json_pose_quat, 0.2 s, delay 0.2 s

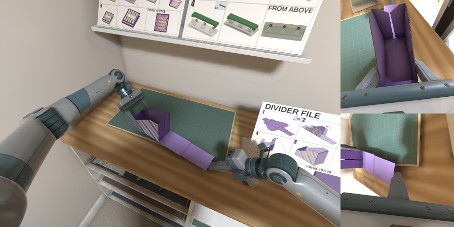R 497 -94 32, 31 64 -71, -31 -63 -71, 0. L 656 227 64, -29 -60 -75, -90 44 0, 88. Base. Head 10 43. Camera 137 15 649, 71 13 -69, 18 -98 0
{"right": {"position": [0.497, -0.094, 0.032], "rotation": [0.374, -0.900, 0.208, -0.086], "gripper": 0.000}, "left": {"position": [0.656, 0.227, 0.064], "rotation": [0.300, 0.495, -0.793, 0.188], "gripper": 0.088}, "base": [0.000, 0.000, 0.000], "head": [0.180, 0.754]}

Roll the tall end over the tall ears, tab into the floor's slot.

{"right": {"position": [0.510, -0.075, 0.086], "rotation": [0.398, -0.890, 0.204, -0.091]}, "left": {"position": [0.655, 0.224, 0.063], "rotation": [0.303, 0.495, -0.791, 0.193], "gripper": 0.084}}
